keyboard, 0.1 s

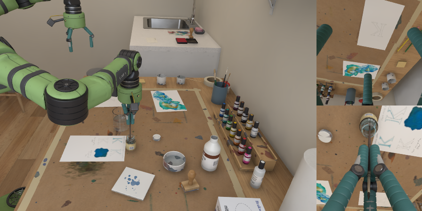R -80 495 739, 0 100 0, -68 0 -73, 3. L -335 329 1044, 0 100 0, -75 0 67, 102. Camera 622, 2 50 87, 100 -4 0

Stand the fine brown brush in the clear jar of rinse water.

R> r13 x3
